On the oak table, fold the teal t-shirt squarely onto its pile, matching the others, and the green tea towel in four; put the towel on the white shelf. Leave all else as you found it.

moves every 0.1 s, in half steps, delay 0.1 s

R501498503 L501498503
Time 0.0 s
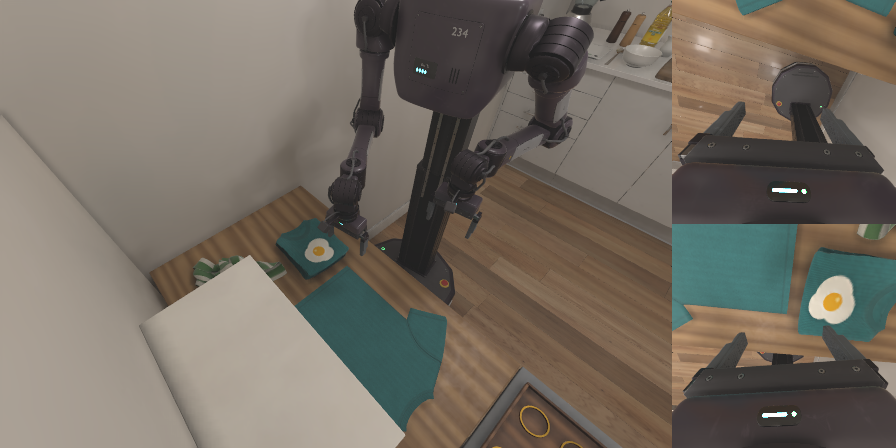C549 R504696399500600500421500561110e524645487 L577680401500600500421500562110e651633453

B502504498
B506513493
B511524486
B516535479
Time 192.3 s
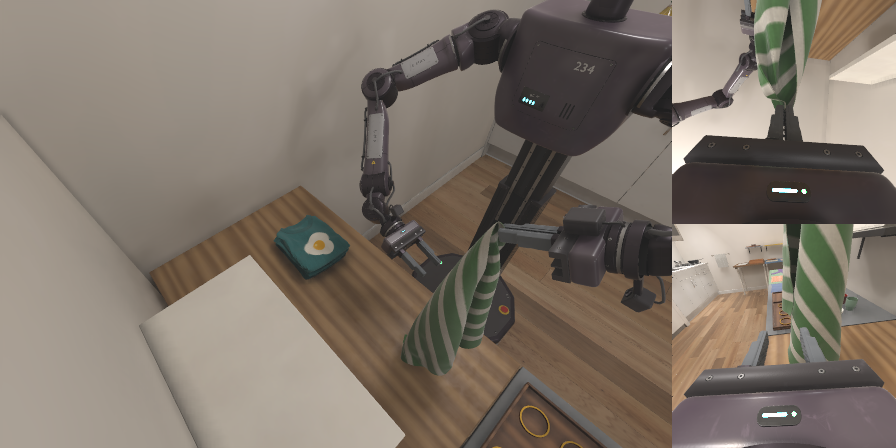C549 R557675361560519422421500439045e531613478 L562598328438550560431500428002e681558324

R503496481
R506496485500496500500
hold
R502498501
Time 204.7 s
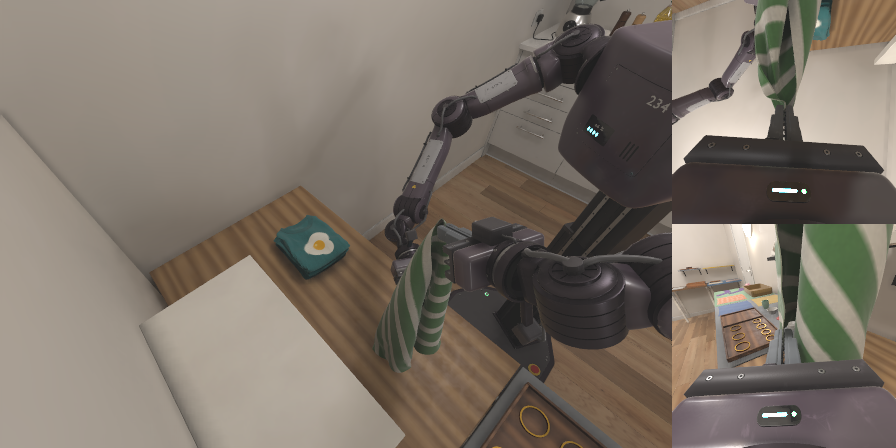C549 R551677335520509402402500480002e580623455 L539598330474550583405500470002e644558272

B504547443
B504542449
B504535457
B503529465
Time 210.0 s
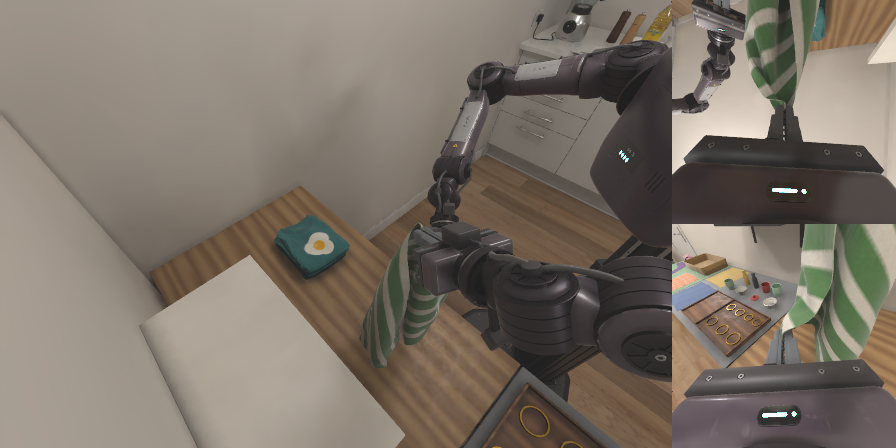C549 R561666346489541409401503513002e605607468 L531599328473552581405500468002e626562244

R535470515518506492500e500464516 L508500486498484499500
R535468512518506492500 L508500486498482499500
R535466512519506490500 L509502484500482500500
R535464512519506490500 L509500484500482500500
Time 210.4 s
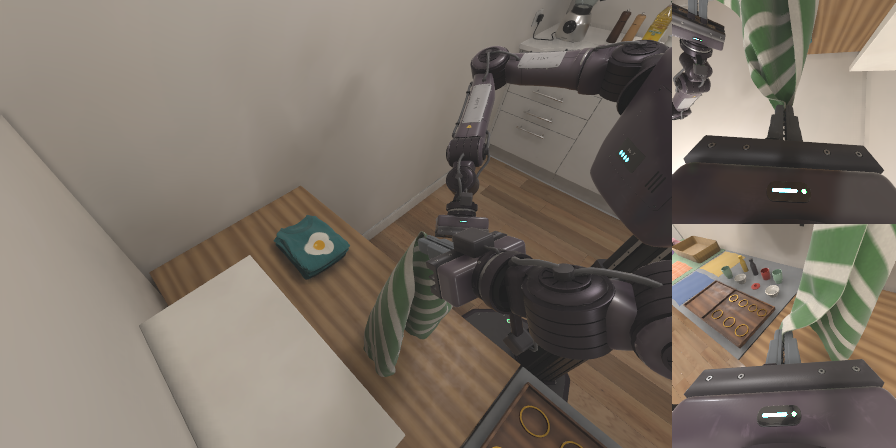C549 R568660349488554417402508518002e605598472 L532600324463553576410500456002e631564241

R535464512519506490500 L509500484498482499500
R535462512520506488500 L509500484498482499500
R533462511518506487500 L507500483498482499500
R531462510519508485500 L509500484498482499500
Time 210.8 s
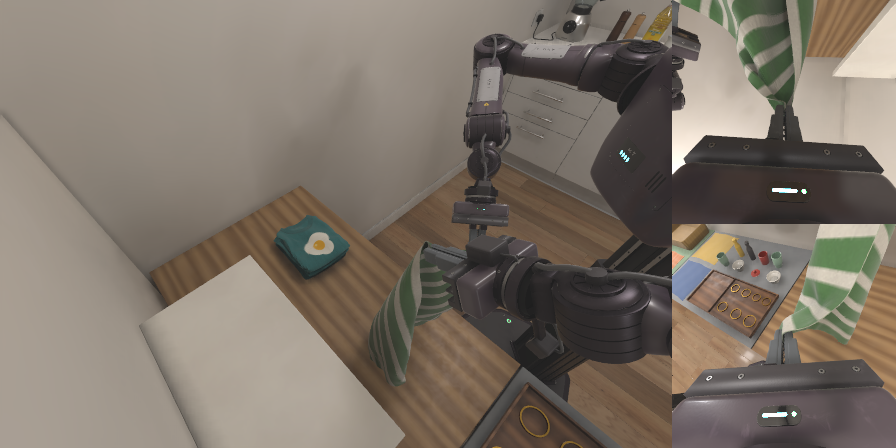C549 R576651351490567426404512525002e604591473 L534600320453553570417500444002e636568239

R531460510519508485500 L508500486498482499500
R532460508517508484500e479454480 L509502484498482499500
R530460507517508484500 L509502484500482500500
R527458508517508484500 L509500484499482502500
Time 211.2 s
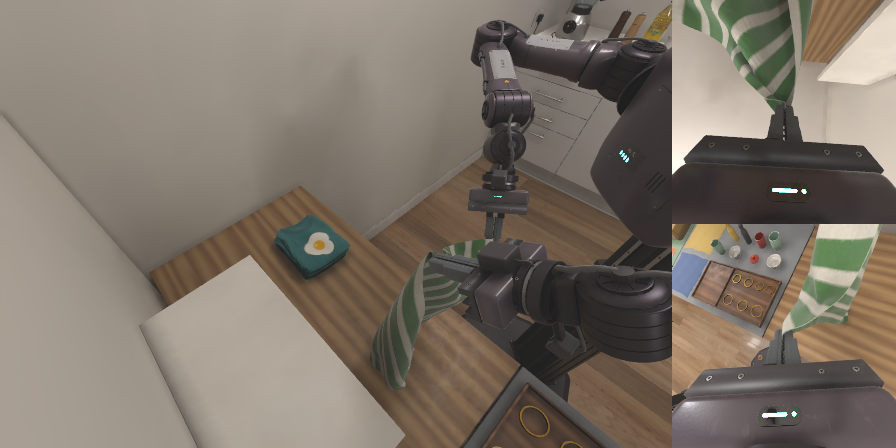C549 R582643353493577437408519533002e601582470 L535601316444554562426500433002e641571237

R528456506516508484500 L509498484497482501500
R528456506516508484500 L508500486498482499500
R526458507516508484500 L508500486499484497500
R522458505514510483500 L508500486498484499500
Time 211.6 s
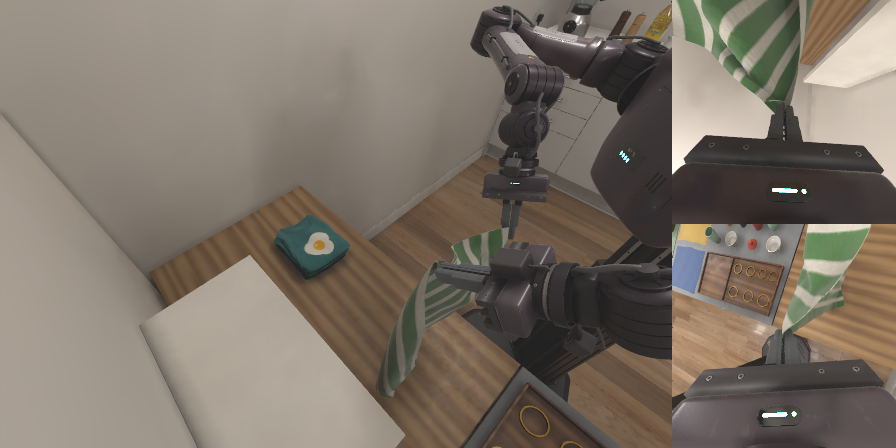C549 R588633354500585448413525542002e597573465 L536601312436555554436500424002e644575236

R521456502511510483500 L508502486500484500500
R521458502511508483500 L508500486500484500500
R521458502511508483500 L508500486498484499500
R520458502511508483500 L507500488498484499500
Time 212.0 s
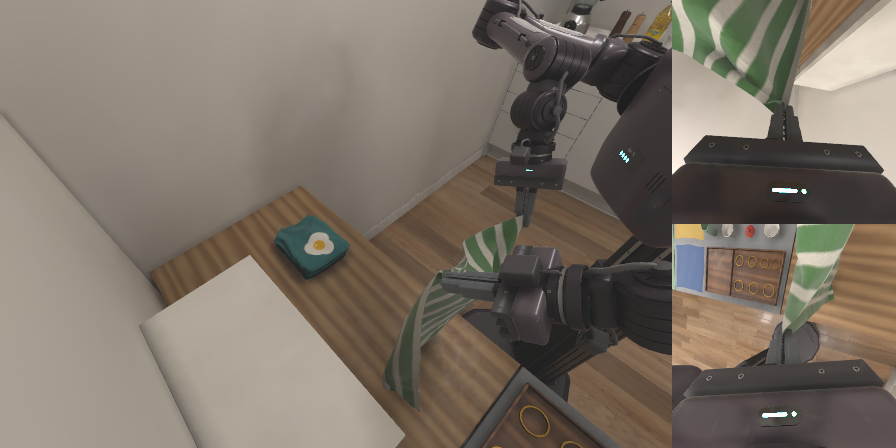C549 R592624354508589456420532550002e595566459 L537602308430556545445500416002e647577236

R515460501510508485500e495470475 L507500490500484500500
R515462501510508485500e498468478 L507500488500486500500
R515462501509508484500e503464481 L507498488498488499500
R513464500508508486500e507462483 L507500490498488499500
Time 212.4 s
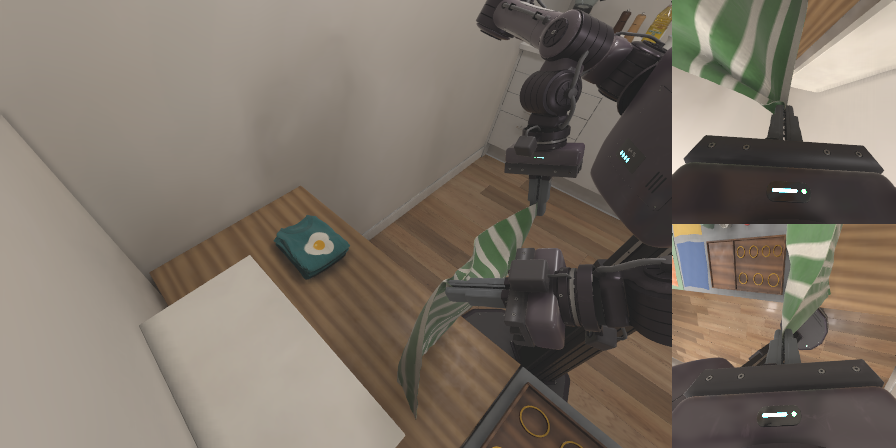C549 R595615354516591463427537558002e594560454 L538602305426556537455500411002e648578236

R512466499507508488500e505468482 L507500492500488500500
R510468499507506488500 L507500492500488500500
R510470499504506488500 L506498494500490500500
R507472499504506488500e505478487 L504498493498490499500
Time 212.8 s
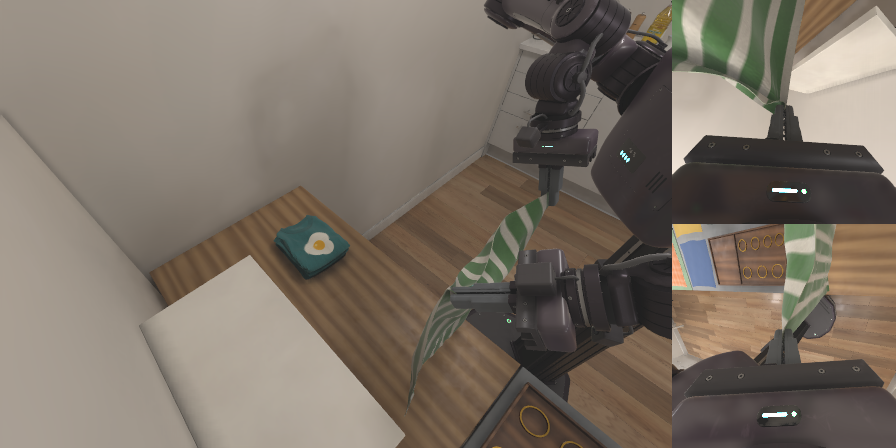C549 R597608353523591467434540564002e595553451 L539602302423556530463500407002e649579235

R507476499505506491500e508472489 L506500494499492497500
R507480499504504493500e507478490 L506500497500494500500
R506488501 L505498498500496500500
R504494502501502498500
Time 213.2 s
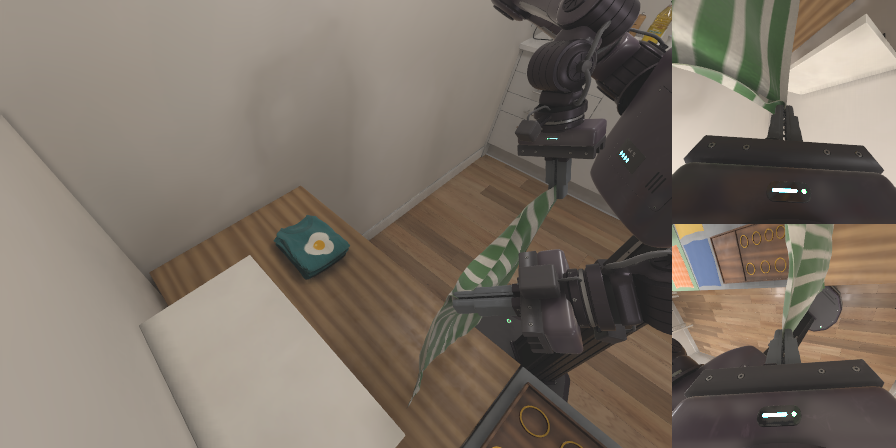C549 R598603352528591468439542567002e597548449 L539603300422557526468500405002e649579235

hold
hold
hold
hold
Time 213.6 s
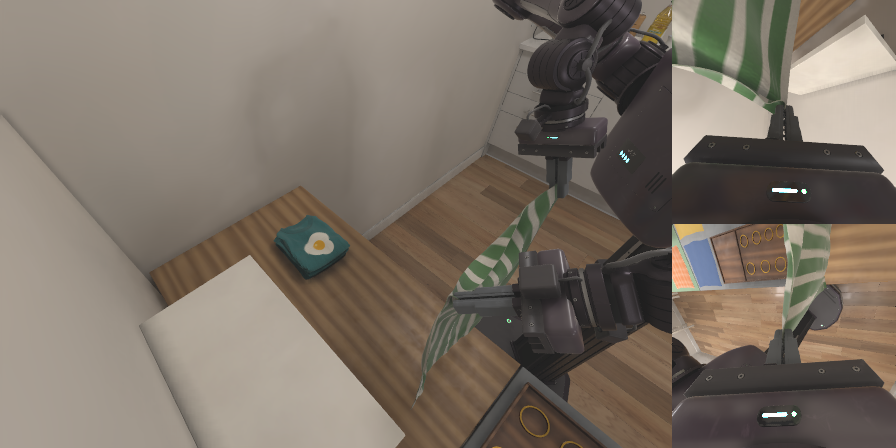C549 R598603352528591468440542568002e597547449 L539603300422557526468500405002e649579236

hold
L504498505
hold
hold
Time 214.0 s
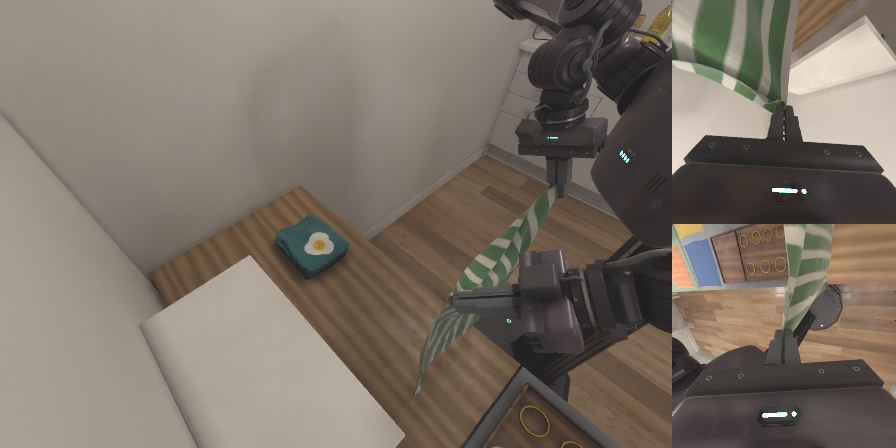C549 R598603352528591468440542568002e597547449 L539603301422557526468500405002e649579236

hold
hold
hold
hold
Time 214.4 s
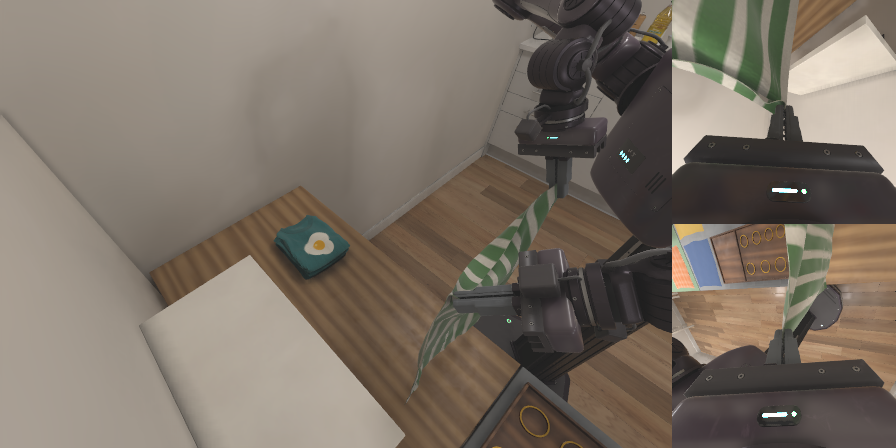C549 R598603352528591468440542568002e597547449 L539603301422557526468500405002e649578236

hold
hold
hold
hold
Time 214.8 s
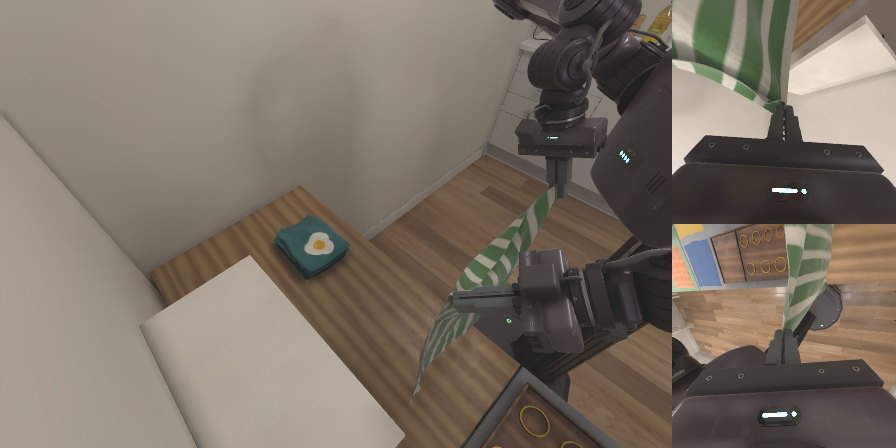C549 R598603352528591468440542568002e597547449 L539603301422557526468500405002e649578236

hold
hold
hold
hold
hold
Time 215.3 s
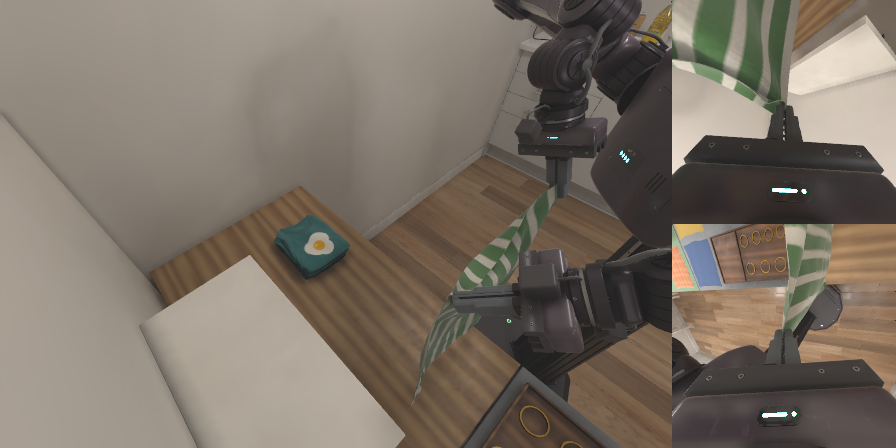C549 R598603352528591468440542568002e597547449 L539603301422557526468500405002e649578236

hold
hold
hold
hold
R504506505 L503506504
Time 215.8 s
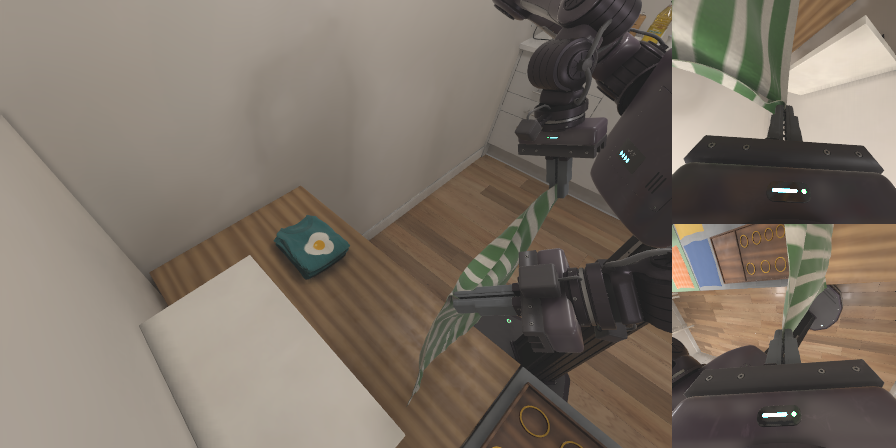C549 R598603352528591468440542568002e597547449 L539603301422557526468500405002e649578236

R505514507501500503500 L503514504
R504518509 L503518506
R504518509504500502500 L502518508500500500500
R504518509504500502500 L501518507
